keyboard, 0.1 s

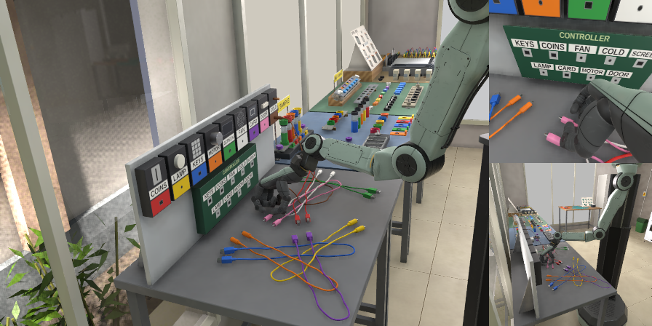R 21 684 1285, -24 86 -44, -81 7 58, 10, tips 22 35 129, 24 77 131, 8 52 90, -13 48 79. Base. Camera 1550, -3 36 93, 100 8 0

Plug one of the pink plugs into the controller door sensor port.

> a1 f5 x1
